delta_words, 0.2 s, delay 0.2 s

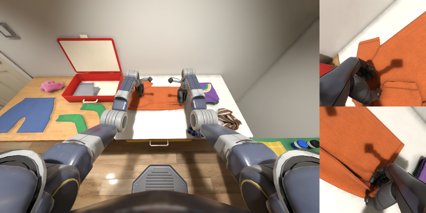R 154 635 489, 0 81 -59, 0 59 81, 35, tips 15 22 124, 21 72 125, 4 72 125, -12 72 122, -28 74 109. L -147 638 584, 0 98 -20, 0 -20 -98, 35, tips 15 -22 124, 21 -72 126, 3 -72 126, -12 -72 122, -27 -74 110. Base. Head 0 54. Camera 1429, 0 82 58, 100 0 0

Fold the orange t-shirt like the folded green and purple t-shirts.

R up 12 away 10 tipaway 9 close 1t500500500i500501500m500499500l500499500 L up 12 away 2 tipaway 5 open 1t500500500i500500500m500500500r500500500l499501500 B500500500 E501500
